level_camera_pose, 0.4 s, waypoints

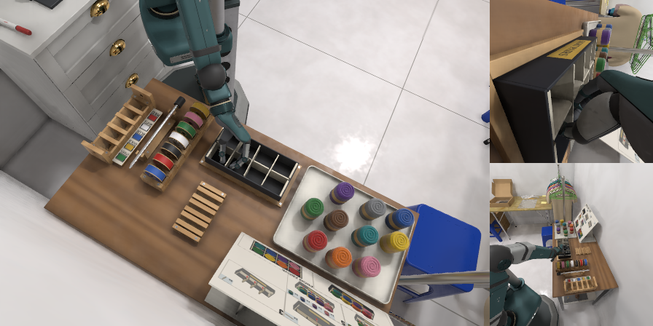R 9 792 331, -28 67 -69, 93 0 -38, 17, tips 15 31 125, 21 64 125, 4 63 125. Base. Camera 1632, 6 92 38, 100 -7 0
R502698333472567431593500462017t500500500i500500500m500500500 B500500500

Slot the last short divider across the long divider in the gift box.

R502697333472567431593500462020i501504501
